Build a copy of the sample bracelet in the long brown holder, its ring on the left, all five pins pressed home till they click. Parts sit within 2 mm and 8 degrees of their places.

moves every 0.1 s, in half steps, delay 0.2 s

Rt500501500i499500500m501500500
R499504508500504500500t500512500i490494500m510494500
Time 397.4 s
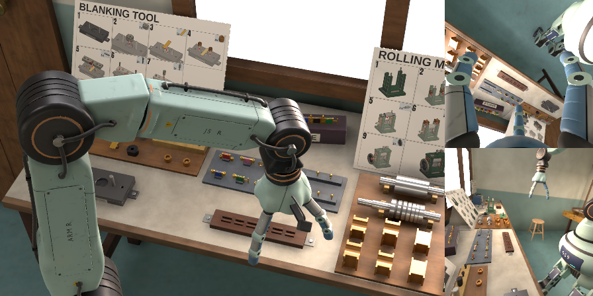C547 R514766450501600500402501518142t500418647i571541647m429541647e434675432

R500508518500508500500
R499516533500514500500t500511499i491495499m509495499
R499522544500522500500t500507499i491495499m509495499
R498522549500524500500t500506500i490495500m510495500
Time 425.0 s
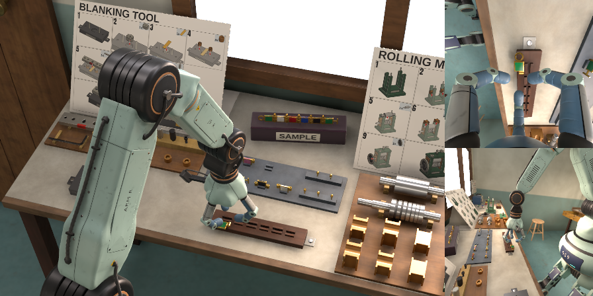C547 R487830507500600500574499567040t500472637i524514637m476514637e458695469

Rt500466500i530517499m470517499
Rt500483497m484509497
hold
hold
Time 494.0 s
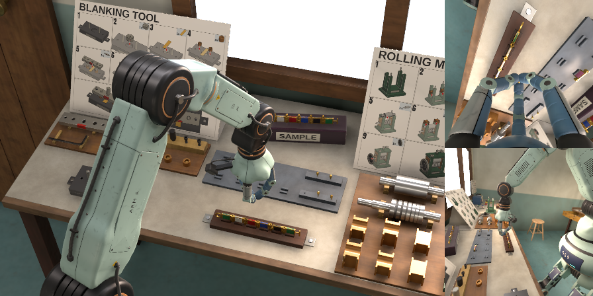C547 R498823515501600501531499595001t500493646i507504646m491505646e459695469

R486508494
R499506499
R499504499
hold
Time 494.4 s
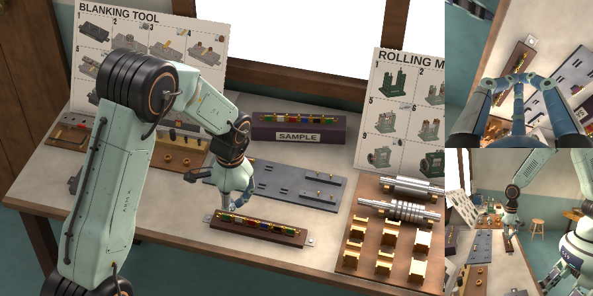C547 R491824513500600501531499595001t500493646i507504646m491505646e457694469

R500502500
hold
hold
hold
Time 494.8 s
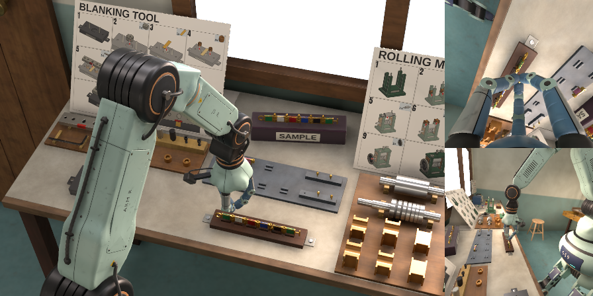C547 R490824512500600501531500595001t500493646i507504646m491505646e457694469

R499502499
R496504496i488494493m513494492
R496508493
R499508496
R500510500
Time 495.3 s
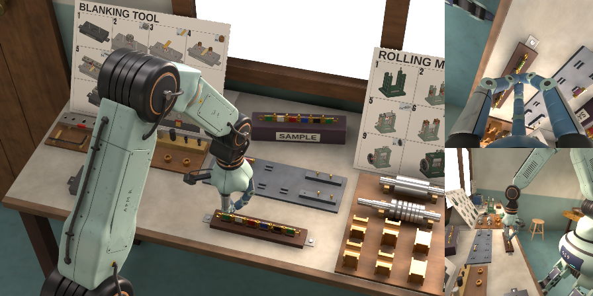C547 R490825512500600500531500595001t500493646i507504646m491505646e458694469

R501510501
R500510500
R500510500
R500510500
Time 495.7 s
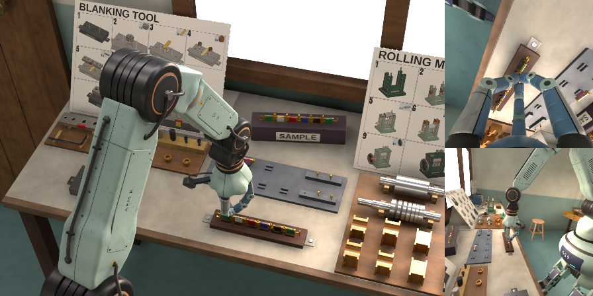C547 R490827512500600500531500595001t500493646i507504646m492505646e458696470

R500510500
R500510500
R500508500
Rt500507496i487496493m512493493
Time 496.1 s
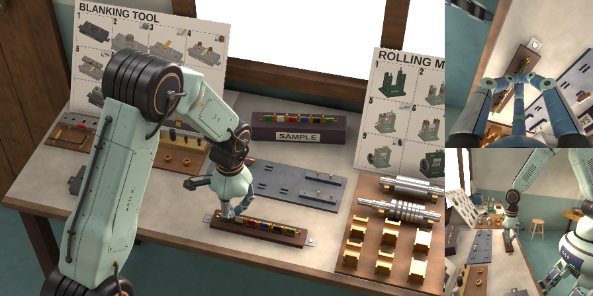C547 R490829512500600500531500595001t500493646i507504646m492505646e459697471

hold
hold
hold
Rt500504499i494497497m506496497
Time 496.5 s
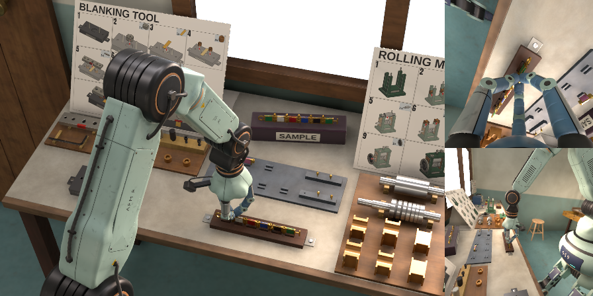C547 R490830512500600500531500595001t500493646i507505646m492505646e459697471

Rt500500501i500499500m501500500
Rt500498500i502501500m498501500
hold
hold
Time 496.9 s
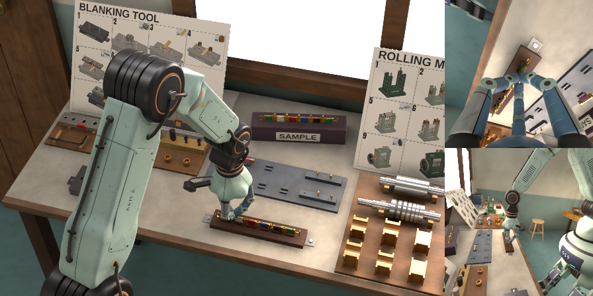C547 R490830512500600501531500595003t500492647i508504647m491505647e459697471

hold
R500496500
R500486500
R500482500
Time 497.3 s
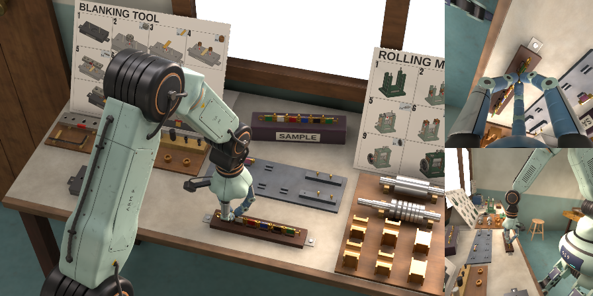C547 R490830512500600500531500595005t500490646i509505646m490506646e459697471

R500486500i501501500m501500500
R501492501t500499500
Rt500498500
Ri501500500
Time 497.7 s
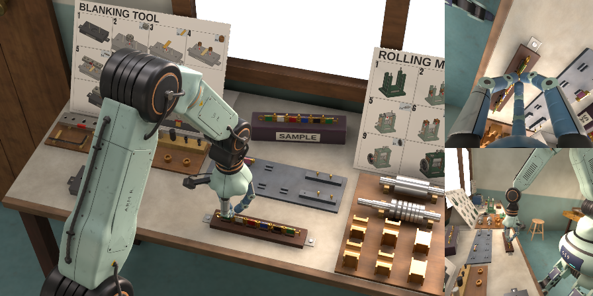C547 R490827512500600501531500595005t500490646i509506646m490506646e458695470

Rt500503501i497497501m503498501
hold
Ri496497500m504497500
Rt500503500i497498499
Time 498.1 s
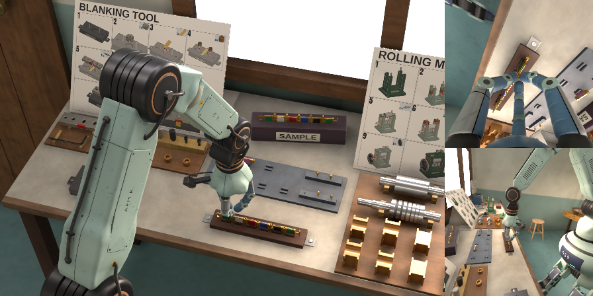C547 R490827512500600500531500595003t500491647i508505647m492505647e458695469

Rt500504498i494497497m506496497
R500502500t500508496i489494494m510494494
Rt500511494i485492491m514492491
R500506500
R500508500
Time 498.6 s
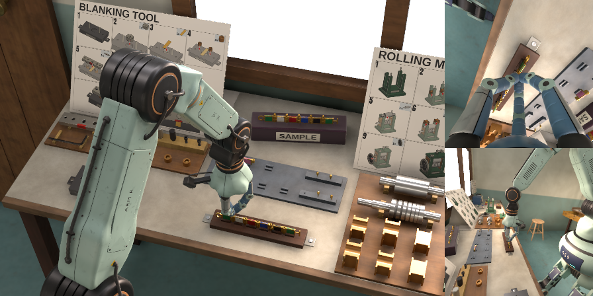C547 R490827512500600500531500595000t500493647i506503647m494504647e458695470

R500510500t500508496i488493493m511494494
R500512500t500505497i492495495m507496496
R500512500
R499512499
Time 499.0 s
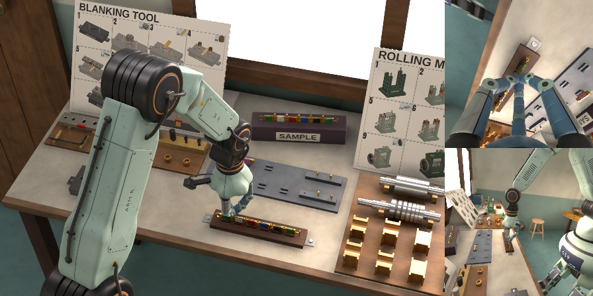C547 R490828512500600501531499595000t500494646i505503646m495503646e459696470

R499512499
Ri493496496
R500508500t500505498
hold
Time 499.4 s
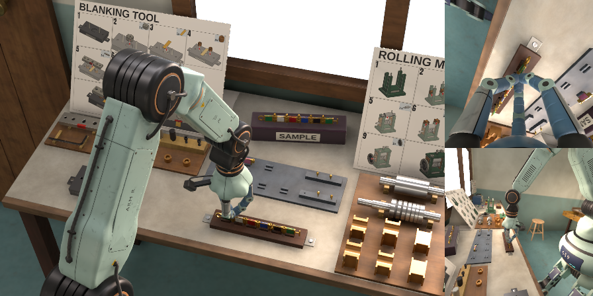C547 R490829512500600501531499595000t500494646i505503646m495503646e459697471

hold
R499498499t500504498i495497497m505497497
R503486500t500501499i498499499m501499499
R518478505t500495500i505503500m495503500
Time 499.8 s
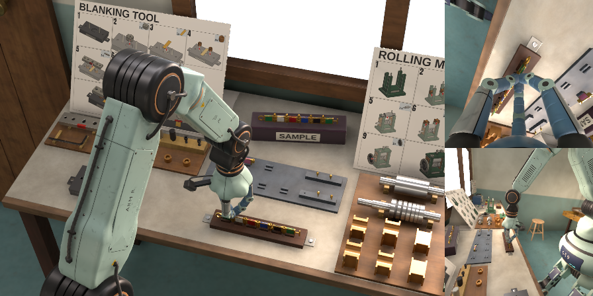C547 R490829512500600501531499595000t500494646i505503646m495503646e459696471

R538476512t500493500i507504500m493504500
R564484521t500494500i506504500
R582496526t500496500
R592500531m498501501
